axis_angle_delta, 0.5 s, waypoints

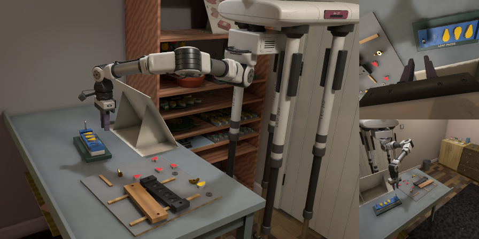R 781 -156 148, 0 -1 -100, 8 -100 1, 25. Base. Camera 1135 1133 677, -45 -82 -35, -88 47 3

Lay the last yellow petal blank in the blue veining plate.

position: -9.0 17.0 -2.1; rotation: 0.07 0.05 1.00 6.0; gripper: 2.8
base: 0.0 0.0 0.0
